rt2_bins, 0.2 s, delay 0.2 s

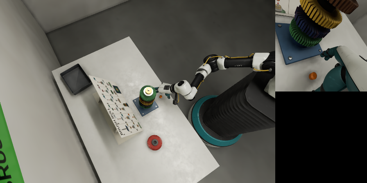R 426 -569 49, 0 0 -100, 34 -94 0, 96, tips 15 -11 123, 23 104 125, 6 104 125, -10 40 66, -21 40 59. Base. Camera 864 -458 1145, -29 -22 -93, -64 76 2

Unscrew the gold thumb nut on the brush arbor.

0 132 112 156 128 128 123 97 128 132 128 128 120 128 128 120 128 128 128 128 128 128 128 128 128 128
